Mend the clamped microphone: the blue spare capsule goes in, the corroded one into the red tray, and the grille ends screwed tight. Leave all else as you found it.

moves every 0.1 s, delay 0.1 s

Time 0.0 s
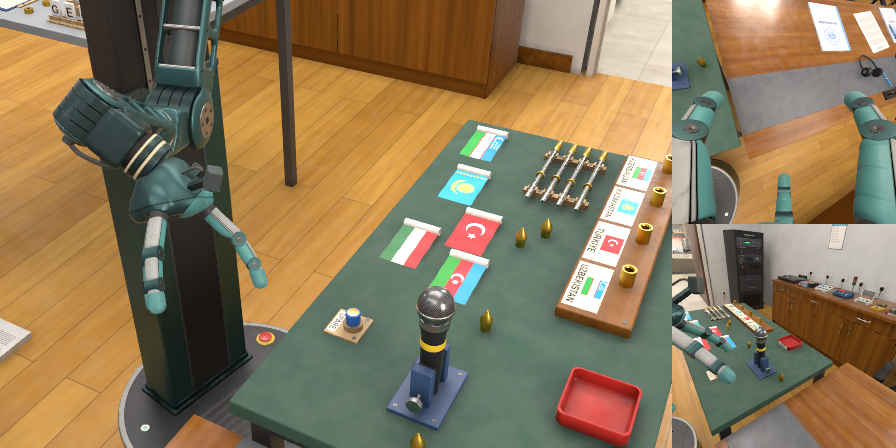C535 R452650426521578441406500467148t500416653i573542653m427542653e437637511

hold
R500497500
R500490500e500491500
R500482500e500482500
R500477500e500477500
R500478501e500478500
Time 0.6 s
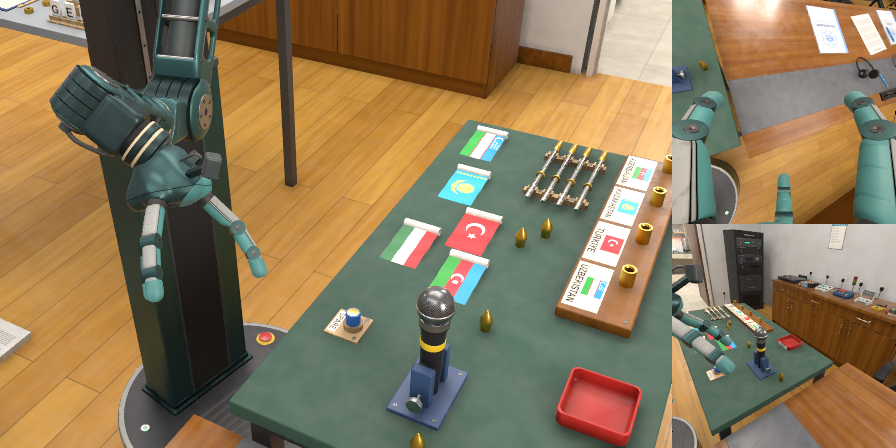C535 R452645426521578441406500467148t500416653i573542653m427542653e437633510

R500481501e500480501
R500490500e500487502
hold
hold
hold
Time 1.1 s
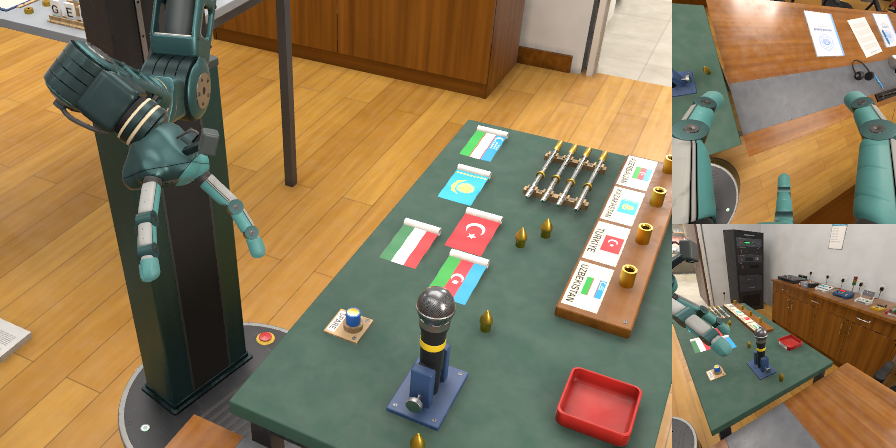C535 R452639426521578441406500467148t500416653i573542653m427542653e437625511

hold
R511501503498502497500t500501500i499500500m501500500
R523504507496505494500t500507500i494497500m506497500
R538508511494508489500t500512500i490494500m510494500
R549510513493511484500t500511500i490494500m510494500
